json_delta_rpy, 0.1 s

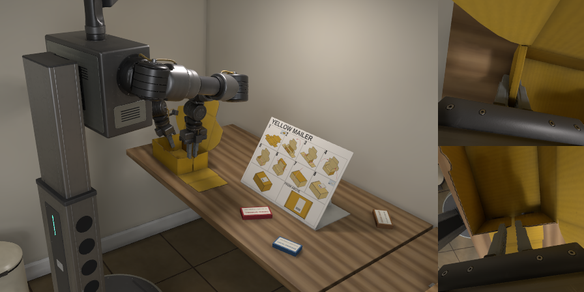R 452 -7 84, 1 9 -100, 99 -15 0, 18. L 520 219 37, 35 -4 -94, -20 -98 -3, 10. Base. Camera -688 -1289 887, 65 64 -41, 71 -70 3

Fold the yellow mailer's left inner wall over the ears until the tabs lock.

{"left": {"position": {"x": 0.0, "y": 0.1, "z": -4.4}, "grip": 0.05}}
